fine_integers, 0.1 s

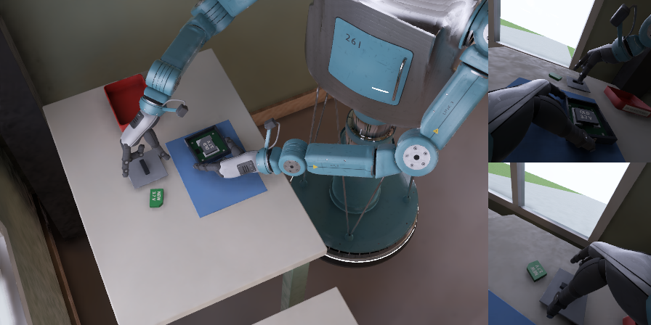R 581 -336 49, 20 32 -93, 89 -45 4, 65, tips 15 -7 124, 15 102 125, 6 44 74. L 445 -232 12, -20 -86 -47, -98 22 1, 64, tips 21 5 125, 16 -102 125, 6 -45 63. Base. Camera 1101 369 1340, -43 -33 -84, -58 81 -2
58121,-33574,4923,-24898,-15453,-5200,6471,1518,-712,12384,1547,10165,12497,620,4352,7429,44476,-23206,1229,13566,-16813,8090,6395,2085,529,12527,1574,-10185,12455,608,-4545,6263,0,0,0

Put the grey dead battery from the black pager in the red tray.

55978,-33179,5064,-24408,-15256,-5856,4958,1518,288,12384,1547,8965,12497,621,4353,7441,44268,-23267,705,13641,-16762,7883,4939,2067,-849,12819,1359,-8378,12754,611,-4467,6327,-4,1,-1
